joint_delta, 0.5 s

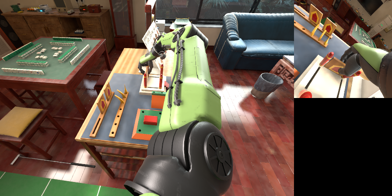R joints -52 107 45 54 88, 411 -674 126, 2 -8 -100, 94 34 -1, 19, tips 15 30 125, 24 63 125, 6 64 125, -10 40 64. Torso joints 679. Base. Head -62 46. Camera 72 -71 598, 34 -61 -72, -88 -48 -1

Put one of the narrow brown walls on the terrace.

R512513454577519499t501501500i500500500m500500500r500500501 T499
